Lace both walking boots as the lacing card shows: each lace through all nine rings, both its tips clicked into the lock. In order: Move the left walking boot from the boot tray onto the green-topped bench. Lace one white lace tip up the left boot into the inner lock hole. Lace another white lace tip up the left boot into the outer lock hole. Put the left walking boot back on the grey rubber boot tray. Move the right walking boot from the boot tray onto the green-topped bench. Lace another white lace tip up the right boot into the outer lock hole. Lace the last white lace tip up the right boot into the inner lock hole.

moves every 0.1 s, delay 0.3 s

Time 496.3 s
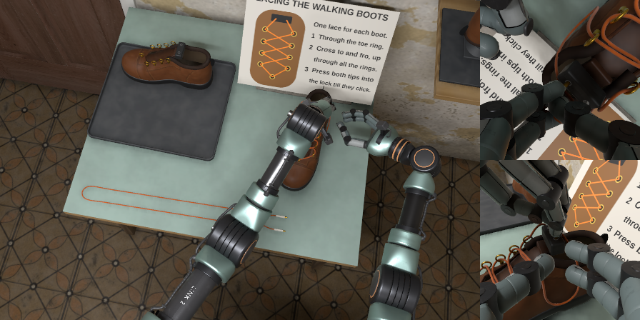C568 R573800396430532564565491576009t500487645i512513647m488512646e586789284 L557801406530578555416549477000t500499642i512495648m488499645e496783314

Lt500486491i500521488m500515492
L498506500
hold
Lt500485490i500523487m500516491
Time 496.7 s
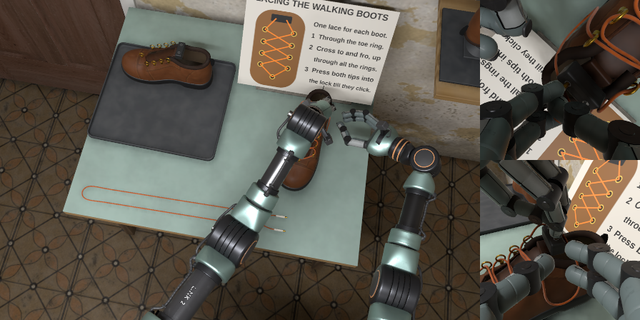C568 R573800396430532564565491576009t500487645i512513647m488512646e586789284 L557801406530578555416549477000t500498641i512495648m488499645e496783314

hold
Lt500483489i500524486m500517490
hold
Lt500482488i500525486m500518490
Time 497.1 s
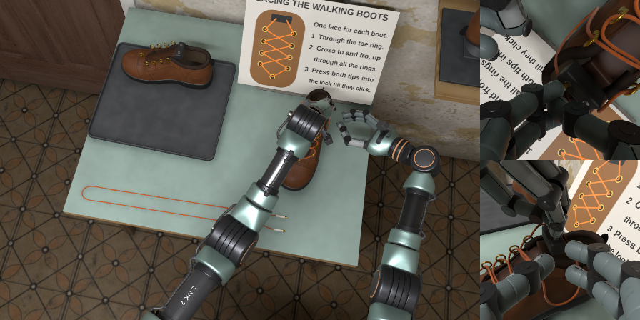C568 R573800396430532564565491576009t500487645i512513647m488512646e586789284 L557801406530578555416549477000t500498641i512495648m488500645e496783314

L498505499
L498503499
L498502499
L498500499
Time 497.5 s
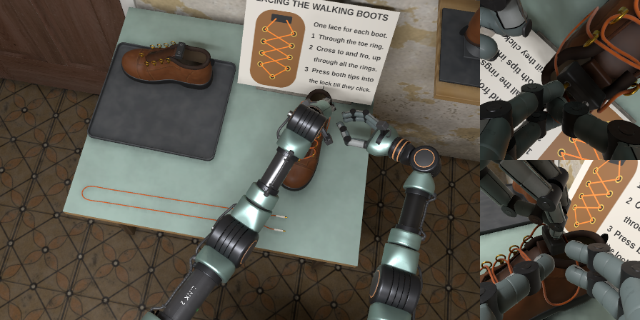C568 R573800396430532564565491576009t500487645i512513647m488512646e586789284 L557801406530578555416549477000t500497641i512495648m488500644e496783314

L498498499
L498496499
L498496499
L498496498t500485491i500522487m500516492
